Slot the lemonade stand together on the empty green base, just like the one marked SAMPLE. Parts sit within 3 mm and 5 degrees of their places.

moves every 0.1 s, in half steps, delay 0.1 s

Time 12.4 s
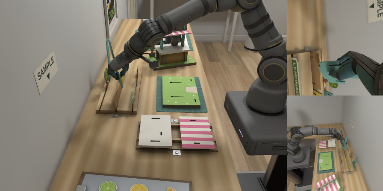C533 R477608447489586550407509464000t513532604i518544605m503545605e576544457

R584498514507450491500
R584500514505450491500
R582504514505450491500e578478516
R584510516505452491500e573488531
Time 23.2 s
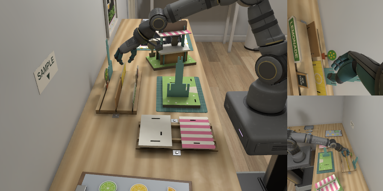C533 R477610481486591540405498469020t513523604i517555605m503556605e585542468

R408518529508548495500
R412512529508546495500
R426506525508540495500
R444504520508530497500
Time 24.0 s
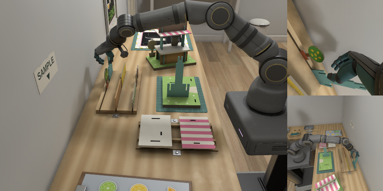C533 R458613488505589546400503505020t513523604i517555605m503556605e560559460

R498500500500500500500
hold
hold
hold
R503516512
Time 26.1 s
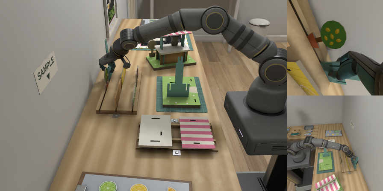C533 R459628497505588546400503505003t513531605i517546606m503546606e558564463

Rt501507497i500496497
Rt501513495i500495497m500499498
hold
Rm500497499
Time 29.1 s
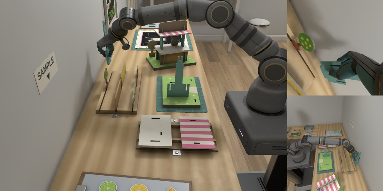C533 R459609497504588547400502505000t513533604i518545605m503545605e561560464

R510498499502494498500
R524498498502486498500
R544496494504474496500
R561496490506464495500
R575496485507456493500
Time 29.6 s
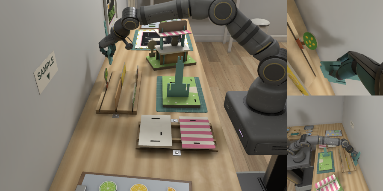C533 R462609496502588548400503499000t513533604i518545605m503545605e564556465

R583498484507452493500
R585498484507452493500
R585498486507450493500
R583496486509450491500
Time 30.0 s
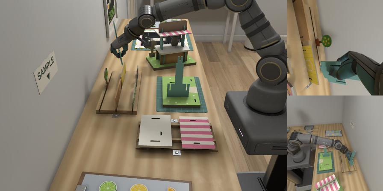C533 R474609494493586551404507474000t513533604i518545605m503545605e577546468

R583498486507450491500
R583498486507450491500
R583502486507450491500
R583504486507450491500
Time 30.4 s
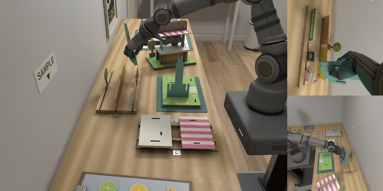C533 R487608491482584551415513450000t513533604i518545605m503545605e590541470

R583508486507450491500
R583512488507450493500e578510540
R583516488507450493500
R583518488507450493500
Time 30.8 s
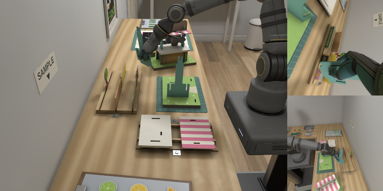C533 R501610489472583549432519429000t513533604i518545605m503545605e603540474

R583520488507450493500
R583520488507450493500
R583522488507450493500
R581522488507450491500
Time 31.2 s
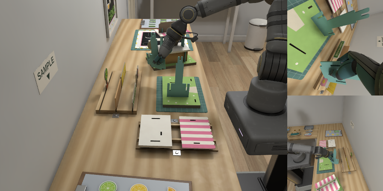C533 R514613486462582544455525414000t513533604i518545605m503545605e615544481

R581524488507450491500
R579526488507452491500
R575530489507454493500
R555540491506466495500
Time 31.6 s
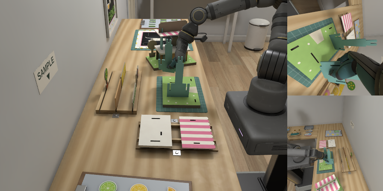C533 R527617483455582536481530407000t513533604i518545605m503545605e626550486

R534546495504478496500
R514538497
R504522500m501496497
hold
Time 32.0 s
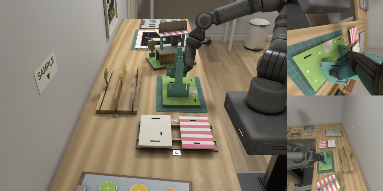C533 R534624482451582530497533406000t513533604i518545605m503545605e630554488

hold
Rm500497499
hold
hold
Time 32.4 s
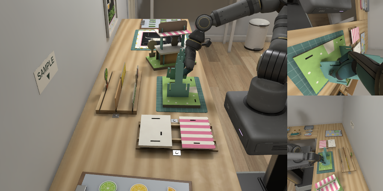C533 R534625482451582530497533406000t513533604i518545605m504545604e630554488

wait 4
R498500500
hold
hold
hold
R496504496500500498500
R495508494498502496500
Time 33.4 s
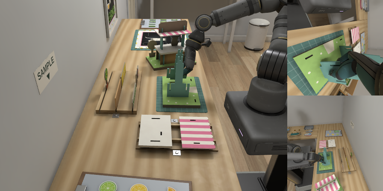C533 R534625482451582530497533406000t513533604i518545605m504545605e630554488

R495510490
R497508488
R499508486
R499506486
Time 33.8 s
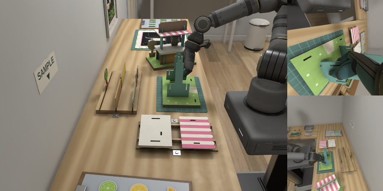C533 R534626481453583530497532405000t513533604i518545605m504545605e628554489

R499506486
R499504488498500500500
R500502498484500500500
R499500508468500501500
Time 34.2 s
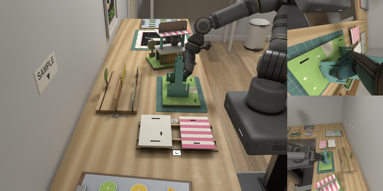C533 R534627478453583529497532405000t513533604i518545605m504546605e628553488

R500500518456500502500
R498500522450500503500
R498500524450500501500
R498502522452500501500
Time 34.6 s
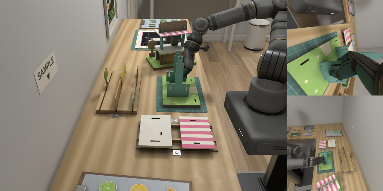C533 R534627480452587510496509400000t512533604i518545605m504546605e630562495

R500504516466500499500
R499502510480500500500
hold
R498500500
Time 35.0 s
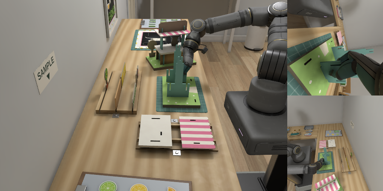C533 R534627482451587493497490401000t513533604i518545605m504546605e630572500

hold
hold
hold
R498502500498500500500
R498502500496500502500
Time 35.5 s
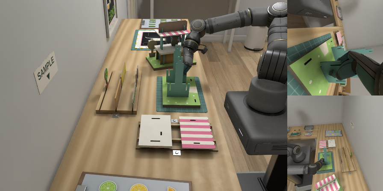C533 R534628482451587493497490401000t513533604i518545605m504546605e630572501

R498504502
R500504502496500502500
R500504502496500500500
R498504500496500500500
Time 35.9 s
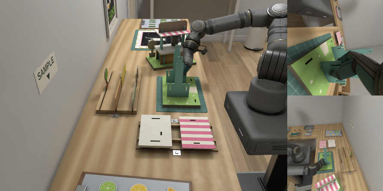C533 R534628483450586491497488401000t513533604i518545605m504546605e631573501

R498504500496500500500
R498504500
Rt502507497i500495498m500497498
Rt501502499i500498499m500499499
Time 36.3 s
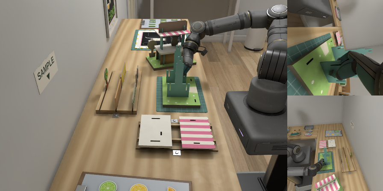C533 R534629483450586489497486401000t513533604i518545605m504546605e631575502

Rt500499500i500501500m500501500
Rt500499500i500502500m500502500
Rt500498500i500502500m500502500
Rt500498500i500503500m500503500
Rt500495500i500506500m500505500
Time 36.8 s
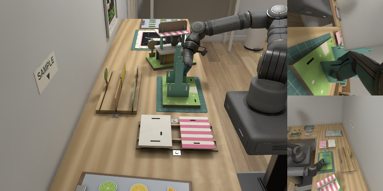C533 R534629483450586489497486401004t513531604i518547605m504548605e631575502

Rt500496500
hold
hold
hold
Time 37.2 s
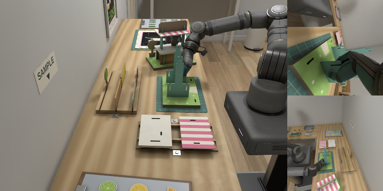C533 R534629483450586489497486401013t513527604i518552605m504552605e631575502

hold
hold
R508484501t500497500i500503500m500503500
R519466504
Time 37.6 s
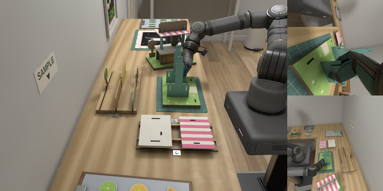C533 R534629483450586489497486401014t513526604i518552605m504553605e631575502

R531446507
R535432509
R535412509
R529396507
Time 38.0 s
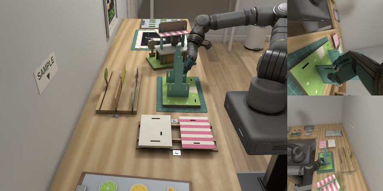C533 R539620484450586489497486401019t513524604i518555605m504555605e635572499

R519378504
R506370501
R489366495498506498500e489452475
R475374486496514496500
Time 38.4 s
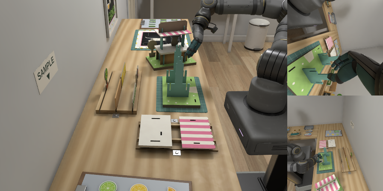C533 R542601485450586490497486401019t513524604i518555605m504555605e638567494

R455406476495526492500
R439444468493536491500
R428480465493544489500
R424502463493546487500
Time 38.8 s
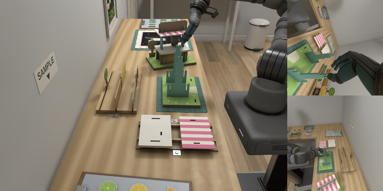C533 R535587481453588495482484403019t513524604i518555605m504555605e635559490

R424512463493546487500
R424518461493546487500
R424518461493546489500
R424520463493548489500
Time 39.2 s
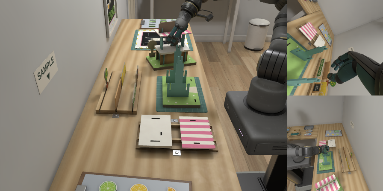C533 R523588476459591502457483412019t513524604i518555605m504555605e629551486

R424520463493548489500
R424520465493548489500e440450444
R424518463493546489500e433452436
R424520465493546487500
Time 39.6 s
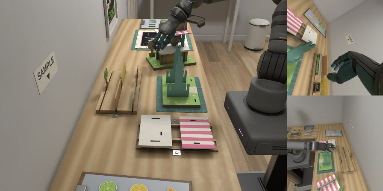C533 R512592470467594508434483427019t513524604i518555605m504555605e621544479

R424520465493546487500
R422520465493546487500
R424520463493546489500
R424520463495546488500
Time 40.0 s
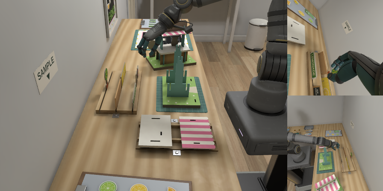C533 R500595465477597511417486447019t513524604i518555605m504555605e608537468

R424526465495546488500
R422534465495548488500
R422548465495548488500
R424564465495546488500
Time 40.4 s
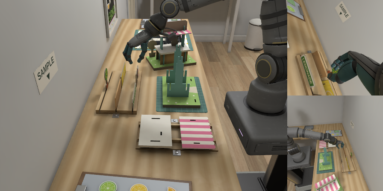C533 R488600459487598512405491470019t513524604i518555605m504555605e596536460

R426576465495546488500
R431584469495544488500
R439578474495536490500
R454564480497528492500
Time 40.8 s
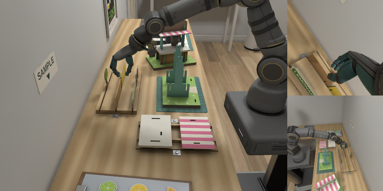C533 R477611454496599509400497495019t513524604i518555605m504555605e581541458

R473542489499518494500
hold
R496508498
hold
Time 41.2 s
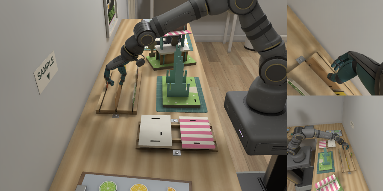C533 R472617452500600509400500505019t513524604i518555605m504555605e572545455

hold
hold
R502518504
R503536506500498502500t500502500i500497500m500498500
R503552508i500498500m500499500
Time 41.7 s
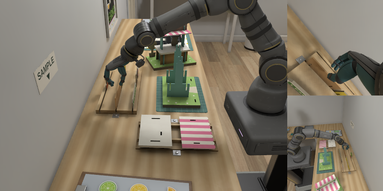C533 R472618452500600509400500506019t513524604i518555605m504555605e572546455

R503554508t501507499i500495499m500498500
R501540506t500499500i500499500m499500500
Rt500503499i500497499m500499499
Rt500498501i500501500m500499500
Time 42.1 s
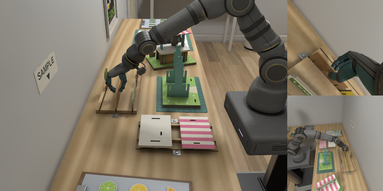C533 R472626453500600509400499505013t513528604i518552605m504554605e570547455

Rt500502500i500499500
R500500500t500499501
Rt500504500i500497500m500496500
Ri500496500
Rt500504500i500496500m500495500
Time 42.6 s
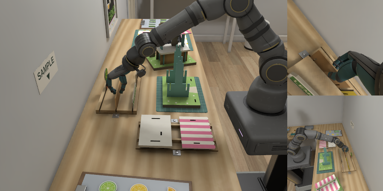C533 R472627453499600509400499505012t513527604i518551605m503552605e570547455

Rt500504500i500496500m500495500
Ri500496500
Rt500504500i500496500m500495500
Rt500499500i500501500m500495500
